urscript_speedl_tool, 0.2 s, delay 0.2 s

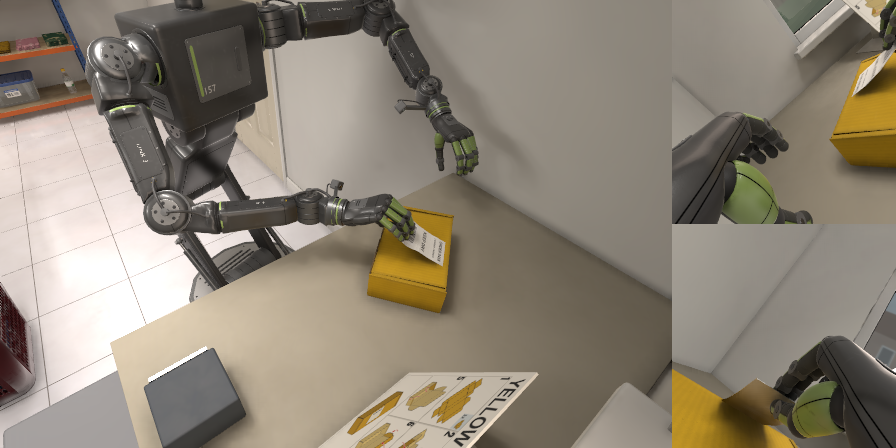R 157 531 567, 80 53 -26, 51 -85 -15, 0, tips 15 42 123, 21 53 125, 4 53 125, -12 48 121, -27 50 110. L 304 519 786, 15 91 -38, -35 41 84, 66, tips 15 -6 124, 21 -87 125, 4 -88 125, -13 -88 122, -27 -90 109. Base. Camera 1460, 0 67 74, 100 0 0

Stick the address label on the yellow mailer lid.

speedl(in_tool([-0.001, -0.057, 0.006, 0.22, 0.00, 0.00]), a=5) # right
rq_move(255) # right
set_thumb([0.000, 0.000, 0.000]) # right
set_index([0.000, 0.000, 0.000]) # right
set_middle([0.000, 0.000, 0.000]) # right
set_ring([0.000, 0.000, 0.000]) # right
set_little([0.000, 0.000, 0.000]) # right
speedl(in_tool([0.000, 0.000, 0.000, 0.00, 0.00, 0.00]), a=5) # left
rq_move(80) # left
set_thumb([0.000, 0.000, 0.000]) # left
set_index([0.000, 0.000, 0.000]) # left
set_middle([0.000, 0.000, 0.000]) # left
set_ring([0.000, 0.000, 0.000]) # left
set_little([0.000, 0.000, 0.000]) # left
set_base([0.000, 0.000, 0.00])
